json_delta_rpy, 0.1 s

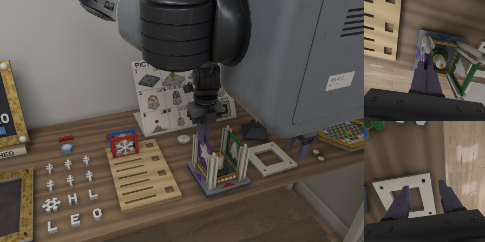R 240 -289 66, 0 0 -100, -100 1 0, 56. L 314 40 170, 0 -1 -100, -1 -100 1, 5. Base. Camera -377 420 749, 76 -34 -55, -40 -92 2

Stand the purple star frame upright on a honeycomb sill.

{"right": {"grip": 0.60}, "left": {"position": {"x": -0.2, "y": 0.2, "z": -5.7}, "grip": 0.00}}
